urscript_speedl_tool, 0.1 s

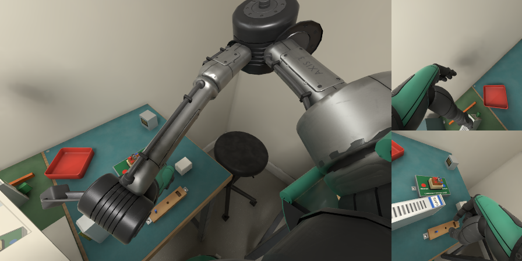R -92 401 182, 1 100 0, 4 0 100, 7, tips 15 31 124, 15 63 126, 6 43 74, -10 41 66, -22 39 60. L -425 190 285, 0 100 0, 52 0 -85, 96, tips 15 12 123, 21 -106 124, 4 -106 125, -13 -107 122, -28 -104 102. Base. Camera 524, 2 71 70, 100 -3 0

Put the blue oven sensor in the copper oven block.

speedl(in_tool([0.001, -0.001, 0.165, 0.00, 0.00, 0.00]), a=5) # right
rq_move(236) # right
set_thumb([0.000, 0.000, 0.000]) # right
set_index([0.000, 0.000, 0.000]) # right
set_middle([0.000, 0.000, 0.000]) # right
set_ring([0.000, 0.000, 0.000]) # right
set_little([0.000, 0.000, 0.000]) # right
speedl(in_tool([0.000, 0.000, 0.000, 0.00, 0.00, 0.00]), a=5) # left
rq_move(0) # left
set_thumb([0.000, 0.000, 0.000]) # left
set_index([0.000, 0.000, 0.000]) # left
set_middle([0.000, 0.000, 0.000]) # left
set_ring([0.000, 0.000, 0.000]) # left
set_little([0.000, 0.000, 0.000]) # left
set_base([0.000, 0.000, 0.00])
